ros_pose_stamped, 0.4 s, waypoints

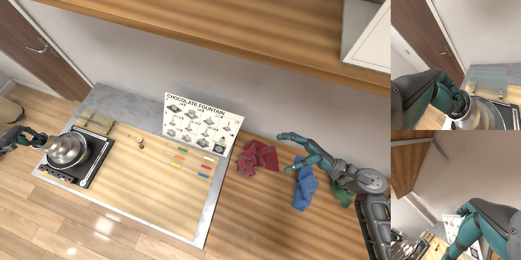R 357 -309 424, -1 94 -34, 100 1 1, 96, tips 15 -12 123, 21 106 124, 4 106 125, -13 107 122. L 446 677 311, 11 -10 -99, -91 -41 -6, 3, tips 16 -38 123, 23 -49 124, 6 -63 124, -10 -43 55. Base. Head 0 68. Camera 217 0 985, 37 0 -93, 0 -100 0
right_pose: {position: {x: 0.3571, y: -0.3087, z: 0.4243}, orientation: {x: -0.573, y: -0.586, z: -0.407, w: 0.405}}
right_gripper: {position: 0.0960}
right_thumb: {thumb_x: 0.0150, thumb_y: -0.0120, thumb_z: 0.1231}
right_index: {index_x: 0.0211, index_y: 0.1056, index_z: 0.1242}
right_middle: {middle_x: 0.0040, middle_y: 0.1063, middle_z: 0.1253}
right_ring: {ring_x: -0.0125, ring_y: 0.1067, ring_z: 0.1216}
left_pose: {position: {x: 0.4455, y: 0.6768, z: 0.3111}, orientation: {x: 0.836, y: -0.544, z: 0.071, w: 0.011}}
left_gripper: {position: 0.0031}
left_thumb: {thumb_x: 0.0162, thumb_y: -0.0381, thumb_z: 0.1231}
left_index: {index_x: 0.0227, index_y: -0.0494, index_z: 0.1241}
left_middle: {middle_x: 0.0064, middle_y: -0.0630, middle_z: 0.1243}
left_ring: {ring_x: -0.0100, ring_y: -0.0431, ring_z: 0.0554}
base: {forward: 0.0000, left: 0.0000, turn_left: 0.000}
head: {pan: -0.002, tilt: 1.190}

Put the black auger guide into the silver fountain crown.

right_pose: {position: {x: 0.3573, y: -0.3090, z: 0.4245}, orientation: {x: -0.574, y: -0.588, z: -0.404, w: 0.403}}
right_thumb: {thumb_x: 0.0149, thumb_y: -0.0120, thumb_z: 0.1231}
left_pose: {position: {x: 0.4456, y: 0.6765, z: 0.3044}, orientation: {x: 0.836, y: -0.544, z: 0.071, w: 0.011}}
left_gripper: {position: 0.0000}
left_thumb: {thumb_x: 0.0158, thumb_y: -0.0390, thumb_z: 0.1231}
left_index: {index_x: 0.0226, index_y: -0.0490, index_z: 0.1236}
left_middle: {middle_x: 0.0064, middle_y: -0.0609, middle_z: 0.1238}
left_ring: {ring_x: -0.0100, ring_y: -0.0428, ring_z: 0.0567}
head: {pan: -0.005, tilt: 1.190}
